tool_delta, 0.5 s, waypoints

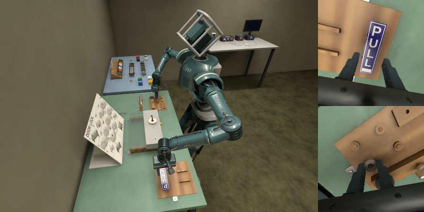R -34 855 1313, -1 100 -2, -20 -2 -98, 25. L 15 819 519, 0 100 0, -99 0 -14, 47. Base. Camera 887, -1 59 81, 100 1 0

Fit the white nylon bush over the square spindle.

R496571447501500525475 L500500500 B500500500
